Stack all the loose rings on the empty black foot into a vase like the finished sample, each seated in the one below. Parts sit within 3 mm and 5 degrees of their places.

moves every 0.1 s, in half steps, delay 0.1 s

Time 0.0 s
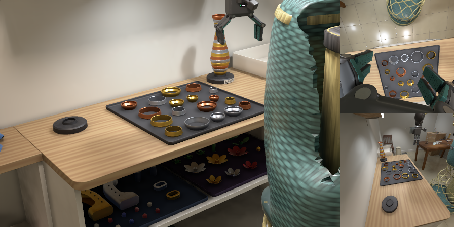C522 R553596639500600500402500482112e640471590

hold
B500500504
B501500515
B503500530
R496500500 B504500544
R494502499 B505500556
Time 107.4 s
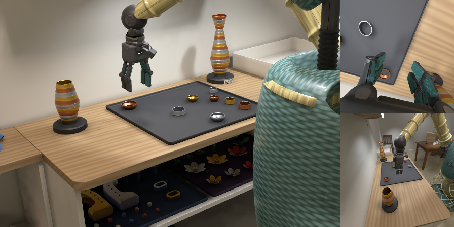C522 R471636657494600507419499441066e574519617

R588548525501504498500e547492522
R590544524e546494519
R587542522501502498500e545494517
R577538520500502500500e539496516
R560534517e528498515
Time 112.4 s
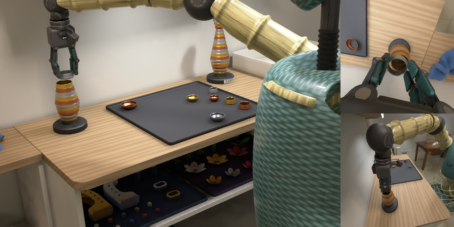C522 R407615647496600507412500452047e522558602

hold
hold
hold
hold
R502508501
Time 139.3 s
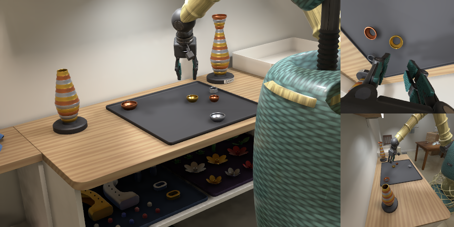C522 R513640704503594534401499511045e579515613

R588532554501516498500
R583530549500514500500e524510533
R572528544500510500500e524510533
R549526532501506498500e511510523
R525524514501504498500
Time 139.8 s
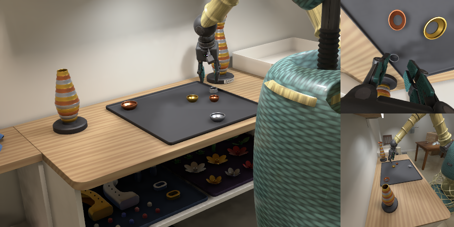C522 R535649717507594533403500523045e585518621

R507516503
R503506499
hold
R500500500
R498500499
R498500499
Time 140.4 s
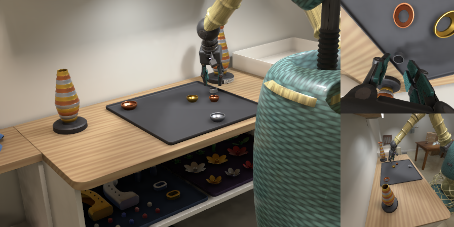C522 R537652718508594533403500524045e584519623

hold
R496498498
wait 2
R501500498
hold
R500502500
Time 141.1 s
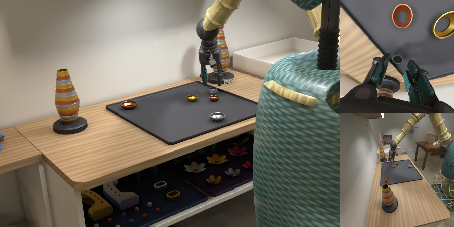C522 R536652718508594533403500524045e584519623

R500516500
R502532501
R500536500
R500528500
R501516498
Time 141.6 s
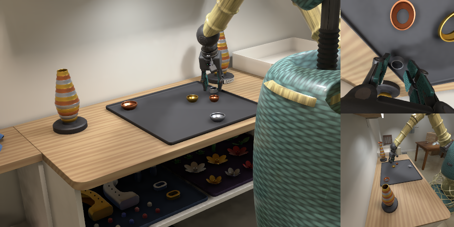C522 R536659718509594533403500524045e581522625

R501508498
R498504499
hold
hold
R501498498500500500482
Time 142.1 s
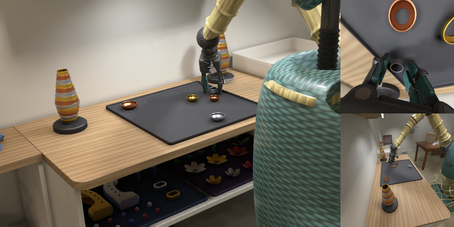C522 R536660718508594533403500524045e580523626

hold
R500500500
hold
R500496500
R500482500500500500496
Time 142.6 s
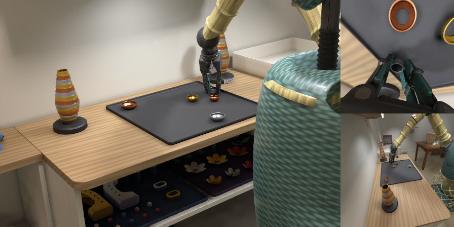C522 R536660718508594533403500524030e580523625

R499466497
R493448492e524478482
R483440484500498500500e524474476
R464448464500494500500e505474465
R441462442500492500500e485476456
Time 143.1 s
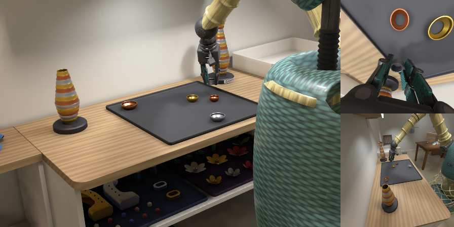C522 R533647714507594533402500522030e584517620

R425468428500490500500e475480453
R423464429500488500500e479480455
R424462432500486500500e483482457
R421462433500486500500e486486463
R416460433500484500500e487488465
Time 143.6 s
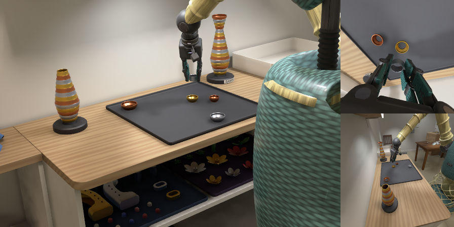C522 R514639697504594535401500512030e579513609

R416458435498482499500
R412456437497482501500
R413456440499482502500
R414456443500482500500
R413456445500482500500e485500484
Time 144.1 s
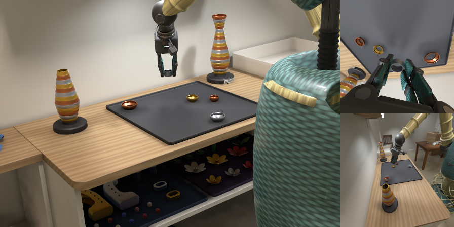C522 R491628680499594535400500496030e574510600

R412456448499482502500
R409458449499480502500
R408458451500480500500
R405458452500482500500e469514495
R405460454499482502500e467518500
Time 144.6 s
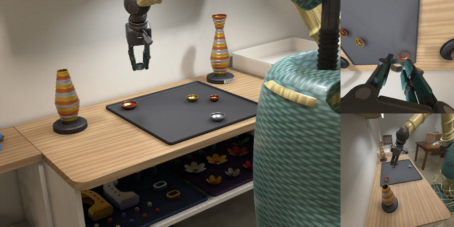C522 R463615665493594534403501477030e566512595

R405462458499482502500e463522498
R402464459499482502500e454526499
R398466459500484500500e448532498
R397476461502484501500e441538499
R396484463501486503500
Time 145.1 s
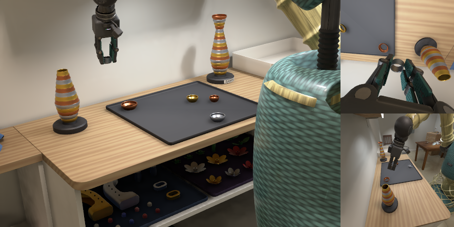C522 R437605654488594532407501462030e553520595

R394492467499488502500
R393498468500488500500
R403502475502490501500
R420502478501492503500e446560508
R445498486501494503500e466548517
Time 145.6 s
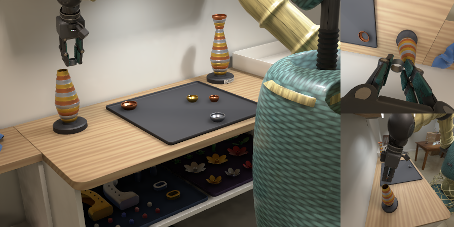C522 R412604647485594530411501454030e537534594

R466500493e480532515
R484500497e490514507
hold
hold
hold
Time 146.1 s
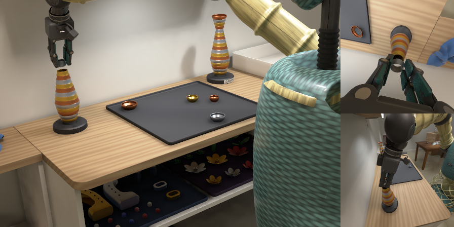C522 R406604645484594530412500452030e531541596

hold
hold
R502500501
hold
hold
hold
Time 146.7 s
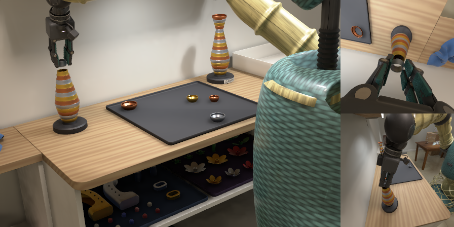C522 R406604646484594530412500452030e531541597

R500506500
R501514498
R501518498500496500500
R501516498500492500500
R500510500499486502500
R500506500499480502500
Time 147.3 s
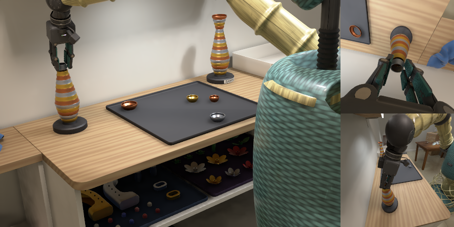C522 R406608645483594530414500450030e532541597

R502504501500480500500
R504506502500482500500
R503506499500488500500
R501502498500496500510
R501500498500498500500
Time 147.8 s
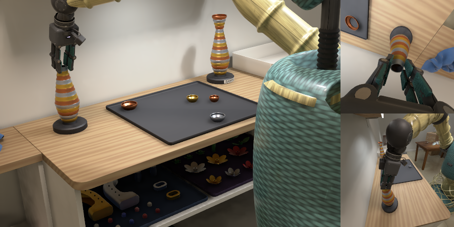C522 R406610646478594527423500437030e535540601

R500500500
hold
hold
R500500500500500500492
hold
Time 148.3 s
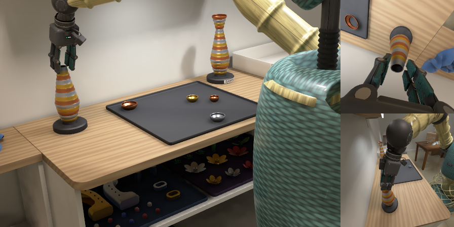C522 R406610646478594526423500436040e535540601

hold
hold
hold
R501498498500500500513
hold
hold
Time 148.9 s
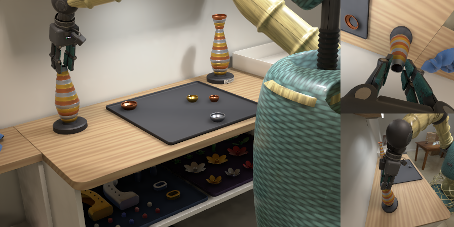C522 R406610646478594526423500436033e535540601

hold
R504496495
R512486484
R527476479
R544470481
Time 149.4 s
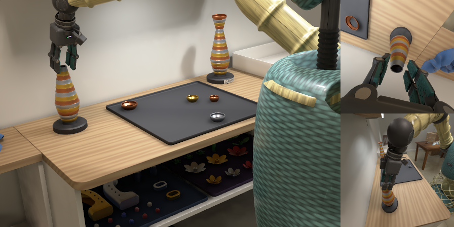C522 R407609644478594526423500436045e536538601

R563476496500500500503e560448504
R583488521500502500503e574446517
R597498538500502500500e581448524
R601500544500502500500e584450523
R602508543500502500500e580458522
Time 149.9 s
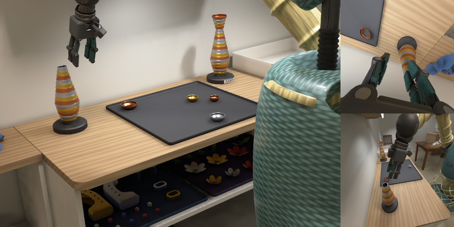C522 R429605647477593527423500437048e558521603

R600518542500502500500e577464520
R599530543502502501500e572470520
R596534544e568474520
R595538542501504498500e561480520
R595540542501504498500e560484517
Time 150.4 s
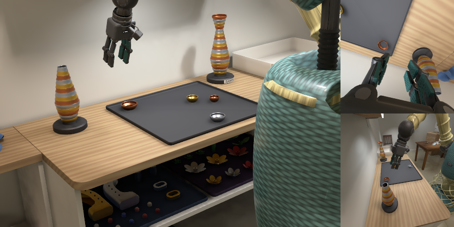C522 R453610658476593529422499438048e574514607

R596544540500504500500e557486515
R594544539502504501500e555488514
R591546537
R588546538
R590546539501502498500
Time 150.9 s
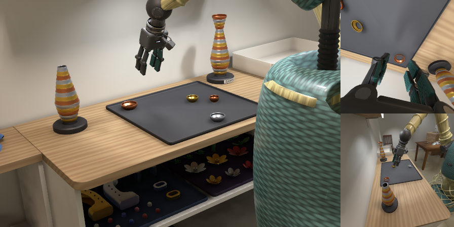C522 R479622668477592531420499440048e590510612

R592546540502504501500
R592546538e545498517
R592546538501504498500e545502521
R593546541e542504519
R592542540500502500500e542504519
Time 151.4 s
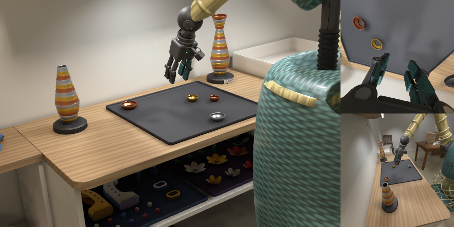C522 R506636680477592532418500442048e605510617

R592538538500502500500e544504518
R594538539e546506519
R588538538501502498500e544508520
R577534533
R553530523
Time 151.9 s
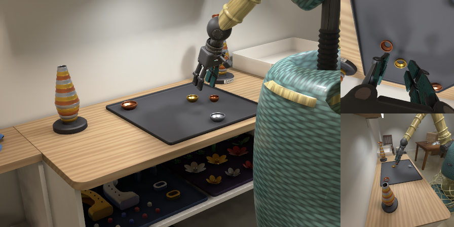C522 R531647691477592532418500443048e617512623

R528526511
R509518504
R504508502500502500500
hold
hold
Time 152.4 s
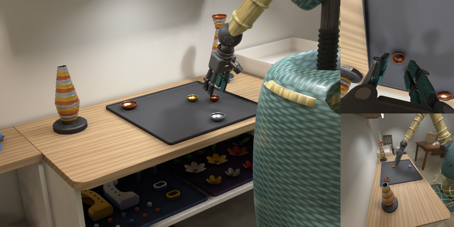C522 R537652693478592532417500444048e617513624

hold
R496500498
R498502499
R498516499
R498532499
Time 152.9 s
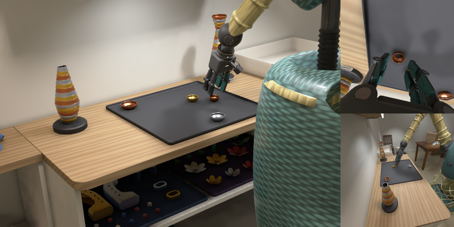C522 R536652693478592532417500444048e616512624

R496536498
R498530499
R501518498
R501510498
hold
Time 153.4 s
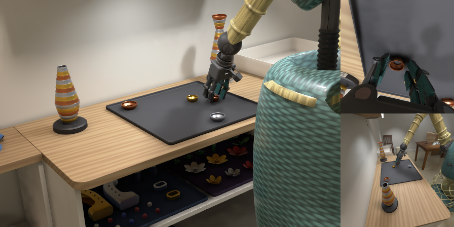C522 R536660693478592532417500444048e608514625

R500502500
R500500500501500498485
hold
R498498499500500500500
hold
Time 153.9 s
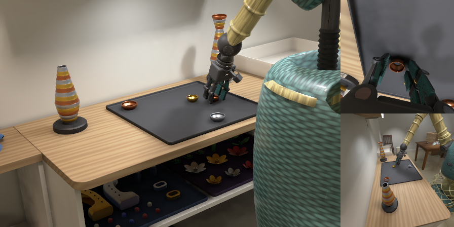C522 R536660693478592533417501444048e607514625

hold
hold
R501496498
R501482498
R498466499
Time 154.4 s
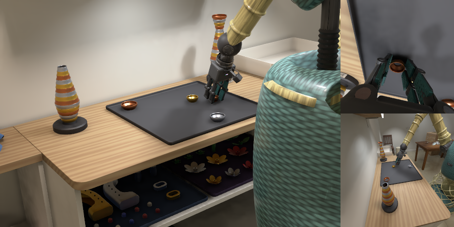C522 R536660693478592533417500444036e608514625

R491448496e546490495
R477438492e542488491
R449444481
R419456469
R404460464500502500500
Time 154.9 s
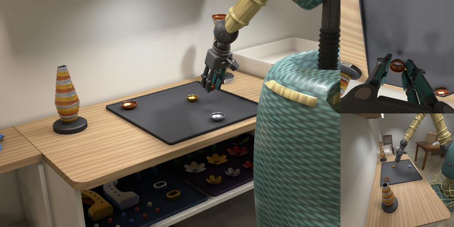C522 R531647691478592533417500444036e615511622

R404458464e448494478
R404452464500502500500e452496480
R404452464500502500500e452498480
R400452463500502500500e448500478
R400450463e448500478
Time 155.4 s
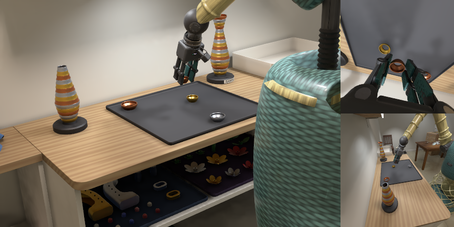C522 R505635682479592533416501446036e601509616

R405448463499502502500e449502477
R407448464499502502500e451502477
R404448464500502500500e448506478
R404448464500502500500e446508479
R404450464e444510478
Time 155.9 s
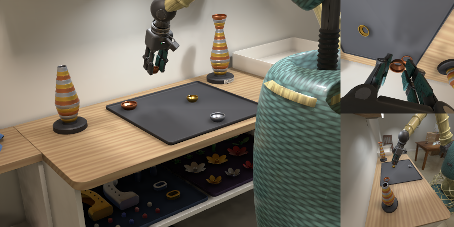C522 R479621672480592533415501447036e586510609

R406450465501502503500e442512478
R402452464501504503500e438516478
R400456463e435520479
R402458464500502500500e433524478
R402460464500502500500e429530478
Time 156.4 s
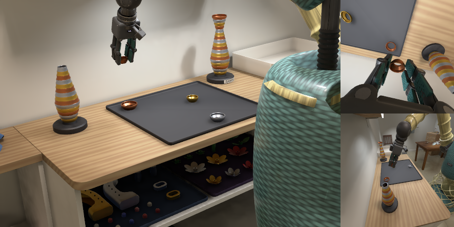C522 R450607662481592534413500450036e566515603

R399468462e424536478
R397480461502502501500e420544478
R394490462
R394498462
R404502464499500502500
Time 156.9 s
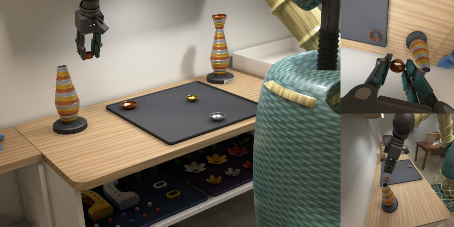C522 R425601653482592534413501451036e549525598

R419502469
R445500481e456542495
R466500487e476528504
R486500496e491512505
Re499502502
